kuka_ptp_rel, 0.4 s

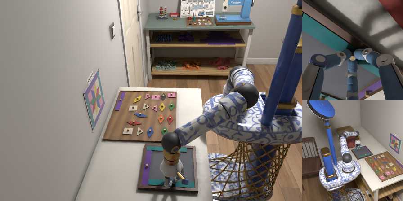R joints -84 69 -57 73 55 69 18, 391 453 835, 0 -6 -100, 99 11 0, 7, tips 0 -11 146, 10 5 146, -10 6 146. Torso joints 530. Base. Camera 377 1077 1717, 10 -80 -59, -99 -9 -5

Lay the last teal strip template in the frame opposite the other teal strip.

PTP_REL {A1 0.72, A2 0.34, A3 0.46, A4 -1.20, A5 -0.11, A6 0.72, A7 -0.25}
GRIP(0.0)
